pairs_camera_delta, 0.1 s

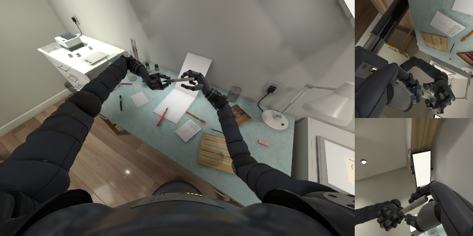R 31 -181 578, -100 0 -1, 0 -99 -15, 24, tips 15 27 124, 24 66 126, 6 67 126, -10 40 66, -21 40 59. L -46 -181 579, 100 -5 -5, -4 -100 8, 5, tips 15 -34 124, 25 -53 126, 6 -54 125, -10 -40 61, -20 -36 57. Base. Head 0 55. Camera 700, 0 -57 -82

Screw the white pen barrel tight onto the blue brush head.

R: position x=+0 y=-1 z=+0 rotation rx=-0.1 ry=+0.7 rz=-0.5 grip=-3 thumb thumb_x=+0 thumb_y=+3 thumb_z=+0 index index_x=+0 index_y=-3 index_z=+0 middle middle_x=+0 middle_y=-3 middle_z=+0 ring ring_x=+0 ring_y=+0 ring_z=+0 little little_x=+0 little_y=+0 little_z=+0 | L: position x=-1 y=+0 z=+2 rotation rx=+0.1 ry=+0.0 rz=-0.1 grip=-5 thumb thumb_x=+1 thumb_y=-14 thumb_z=-5 index index_x=-3 index_y=+8 index_z=-4 middle middle_x=+0 middle_y=+7 middle_z=-3 ring ring_x=+0 ring_y=+0 ring_z=+0 little little_x=+1 little_y=+0 little_z=+0 | base forward=+0 left=+0 turn_left=+0.0
